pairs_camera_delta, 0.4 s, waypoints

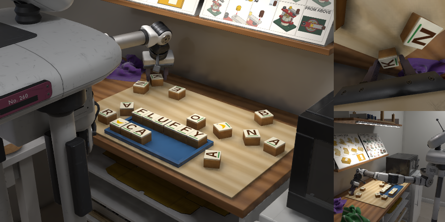R -39 -130 1879, -7 62 78, -98 8 -15, 54. Base. Camera 1624, 0 -89 -45

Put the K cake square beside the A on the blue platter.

position x=+0 y=+5 z=+3 rotation rx=-6.3 ry=+0.5 rz=-1.0 grip=-3 | base forward=+0 left=+0 turn_left=+0.0
